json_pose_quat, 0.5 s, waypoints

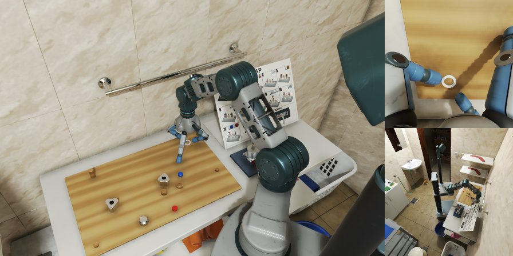R 490 -342 11, 0 0 -100, 98 22 0, 40, tips 0 -29 128, 125 0 138, 0 30 128, -124 0 138. Base. Camera 55 463 916, 34 -66 -67, -88 -47 2
{"arm": {"position": [0.490, -0.342, 0.011], "rotation": [0.000, 0.626, 0.780, -0.002], "gripper": 0.040, "thumb": [0.000, -0.029, 0.128], "index": [0.125, 0.000, 0.138], "middle": [0.000, 0.030, 0.128], "ring": [-0.124, 0.000, 0.138]}, "base": [0.000, 0.000, 0.000]}

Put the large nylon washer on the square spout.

{"arm": {"position": [0.490, -0.342, -0.011], "rotation": [-0.001, 0.625, 0.781, 0.000], "index": [0.122, 0.000, 0.140]}}
